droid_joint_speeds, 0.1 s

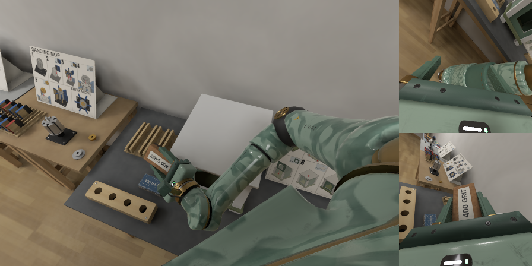R joints 50 30 -115 110 -13 -107 -81, 406 -87 1118, 98 16 -11, 19 -64 75, 51. L joints -45 36 -2 77 -57 49 -118, 110 351 887, 54 -58 -62, -41 -82 40, 110. Torso joints 585. Base. Head -30 51. Camera 80 -38 1618, 55 -31 -78, -50 -87 0

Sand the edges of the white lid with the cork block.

[0.11, 0.00, -0.30, -0.36, -0.41, 0.14, 0.31, 0.62, 0.02, -0.01, -0.01, -0.03, 0.00, 0.01, -0.01, 0.00, 0.005, 0.000, 0.000, 0.00, 0.00, 0.00]
